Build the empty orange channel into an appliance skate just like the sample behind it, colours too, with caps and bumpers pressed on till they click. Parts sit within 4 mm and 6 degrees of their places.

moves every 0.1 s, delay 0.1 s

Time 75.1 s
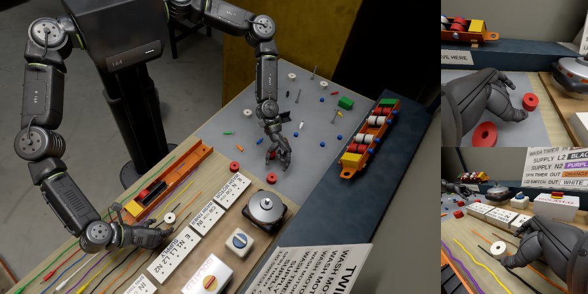C553 R454709335530571564591499458033t512508605i512571606m505536562r492534555l482533550e376651368 L549709392471571436409500541033t513492604i513429605m505464562r492466556l482467550e534639493

R499500501
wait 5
L499499500
R498499501
hold
hold
hold
R501504505e505499500 L497503496
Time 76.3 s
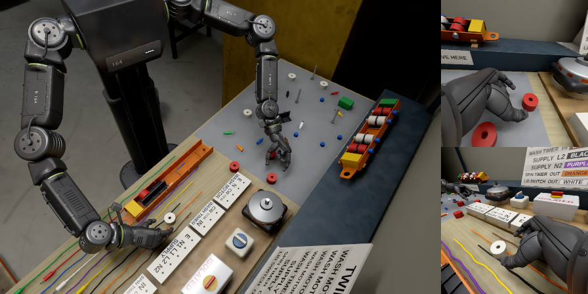C553 R454709335530571564591499458033t512508605i512571606m505536562r492534555l482533550e376651368 L549709391471571436409500541033t513492604i513429605m505464562r492466556l482467550e534639493

R504508510500499501500e506501501 L495508491
R505512513e506504502 L493512487
R506514515e505507504 L493514486e491518485
R506515515e505508505 L493514486e490520486
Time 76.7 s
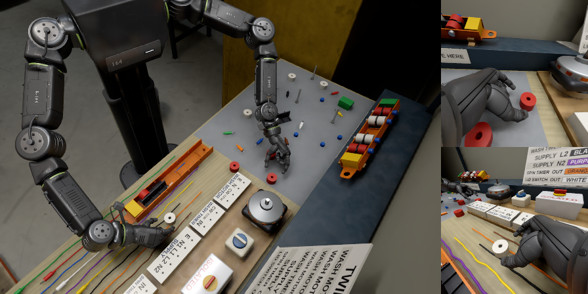C553 R455712337529571564591500459033t512508605i512571606m505536562r492534555l482533550e377652369 L548712389471571436409500541033t513492604i513429605m505464562r492466556l482467550e533642489

R505514515i500498500 L493514487t500496500i500503500
R505512513t500503500i500496500 L493512489t500494500i500505500
R503509511i500496500 L494510491i500505500
R502506508i500495500 Lt500495500i500505500
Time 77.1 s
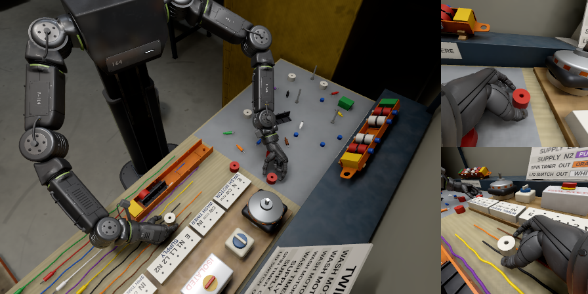C553 R457716342529571564591500459030t512509605i512568606m505536562r492534555l482533550e377654370 L546716384471571436409500541027t513488604i513433605m505464562r492466556l482467550e530648486

Rt500503500i500495500 L498503497t500496500i500505500
Rt500504500i500495500 Lt500496500i500505500
Ri500494500 Lt500496500i500505500
Rt500505500i500494500 Lt499500500i500501500
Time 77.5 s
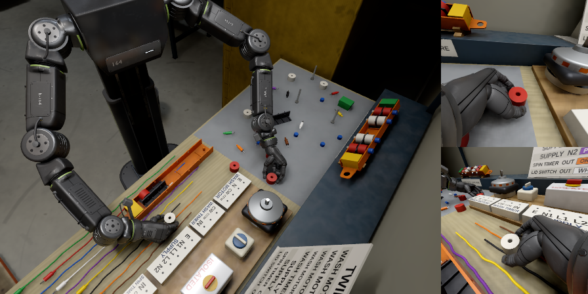C553 R458718343529571564591500459024t512513605i512563606m505536562r492534555l482533550e377655371 L546717383471571436409500541021t513484604i513438605m505464562r492466556l482467550e529648485

Rt500505500i500494500 Lt500493499i501507499m500500499r500500499l500500499
Rt500502499i500497499 Lt501485497i502515497m500500497r500500497l500500498
Rt501509498i502490497m500500499r500500499l501500499 Lt502481495i502519495l501500498
Rt501516496i502483495m500500497r500500497l501500498 Lt501485496i501515496m500500497l501500498
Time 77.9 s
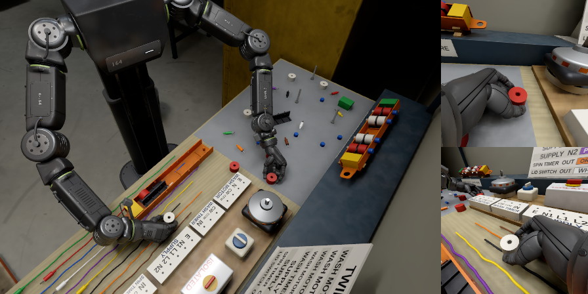C553 R458718343529571564591500459020t512515605i513559605m505536562r492534555l482533550e377655371 L546718383471571436409500541018t513482604i513440605m505463560r492466554l482467549e529648485

Rt502521495i503480494 Lt501489498i501511498m500500497r500500498l501500498
Rm500500497l501500498 L499497501500501500500t501492499i501509499r500500498
Rm500500497r500500498l500500498 L499489501500501499500m500500497r500500498l500500498
Rr500500498 L498479501500502497500i501509498r500500498l500500498
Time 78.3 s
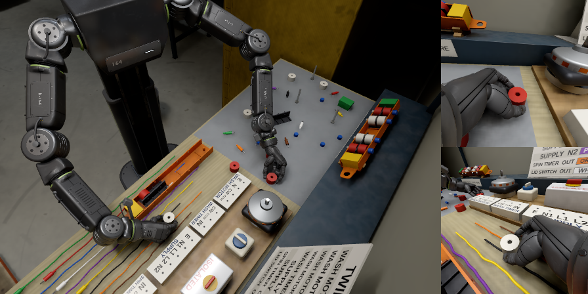C553 R458718343529571564591500459019t513516604i514558605m505537558r492534552l483533547e377655371 L546717383471571436409500541019t513483604i513439606m505463557r492466551l483467547e530648485

Rm500500497r500500498l500500498 L492471499501505493500m500500497r500500498
L485467497502509488500
Rm500500498r500500498l500501498 L475467495503512483500t500490498m500499498r500499498l500499498
Rm500500498r500500498 L466469493503515480500t500489498i501509498
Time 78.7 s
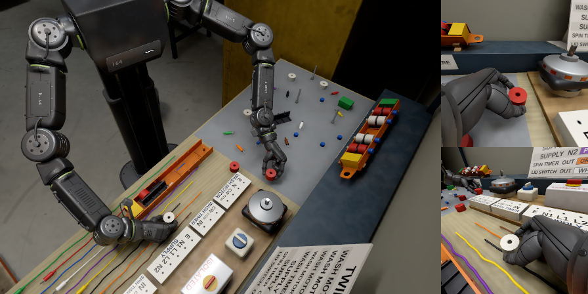C553 R458718343529571564591500459019t513516604i514558605m505537555r492534550l482533545e377655371 L542708382474575439413509548019t513483605i513440605m505463554r492466549l482467545e532642486

L460474491503516479500t501487497i501511497m500499499e504485491
Rm500501498r500501498l500501498 L456478490503516479500t501485497i501513497r500499499l500499499e502488487
L453481489503516479500t502483496i502515496e501489484
L452484490503516479500t501490498i501509498e499492481
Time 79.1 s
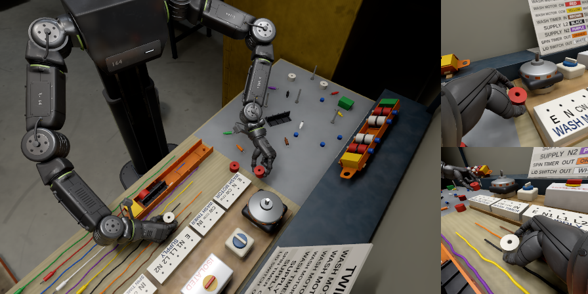C553 R458718343529571564591500459019t513516604i514558605m505537553r492534548l482535543e377655371 L529701379483582446426526562019t513482604i513440605m505462553r492465548l482465543e533638484

L452486490503516479500t501491499i501508499r499499499e498492479
Rr500501499 L451488490503515479500e496493475
L451489490503515479500
L451490489503515479500i501509498
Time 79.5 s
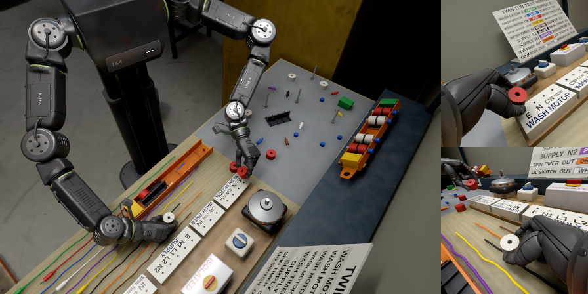C553 R458718343529571564591500459019t513516604i514558605m505538553r492535547l482535543e377655371 L515697376494587451445539574019t513482605i513439605m505462553r491464547l482465543e533635477

L451491489503516479500
L451493490504516479500e490494468
L450494490504516479500e488492465
L450495490504516479500e485493463
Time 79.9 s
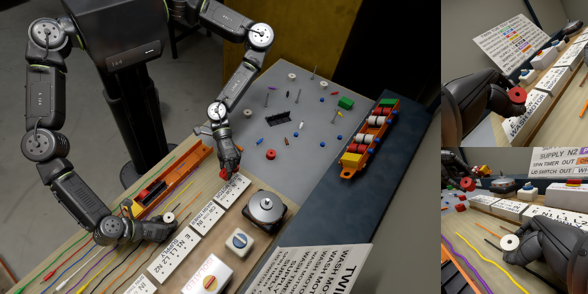C553 R458718343529571564591500459019t513516604i514558605m505538553r492535547l482535543e377655371 L500695372506589454468545583019t513483605i513439605m505462553r491464547l482465543e530634468

L450495490503516479500e483492462
L450496490503516479500
L451497490503515478500
Rt503520495r499501500 L451498490503515478500
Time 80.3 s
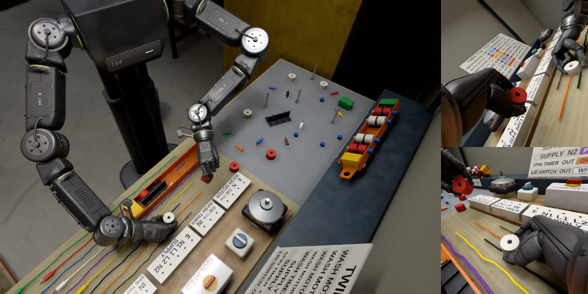C553 R458718343529571564591500459019t513516604i514558605m505538553r492535547l482535543e377655371 L485694369519587455494547588019t513483605i513439605m505462553r491464547l482465543e524632456

L451499490503515478500e472493461
L451500491504516479500
L450501491504516479500e469498466
L450502491504516479500e470509473
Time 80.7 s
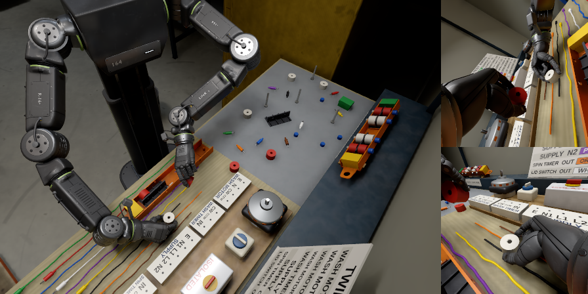C553 R458718343529571564591500459019t514516604i514558605m505538553r491536547l482535543e377655371 L470694365532583454520542589019t513483605i513439605m505462553r491464547l482465543e515630444

L451503491503515479500e470517478
L452504491503515479500e469522481
L451506491503515479500t500490497i501510498e466515479
L452508492503516479500e464515480
